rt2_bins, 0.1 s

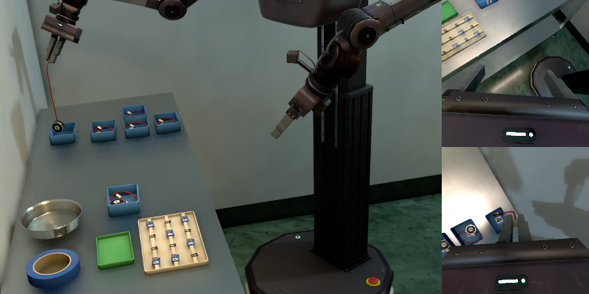R 638 -515 280, 55 -3 -84, 55 -74 38, 9. L 393 298 227, 26 -56 -79, -91 -42 1, 110. Base. Camera 1286 1303 792, -52 -75 -42, -80 59 -7

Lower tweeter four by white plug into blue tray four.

0 128 128 128 128 128 128 255 128 128 128 128 128 128 0 128 128 128
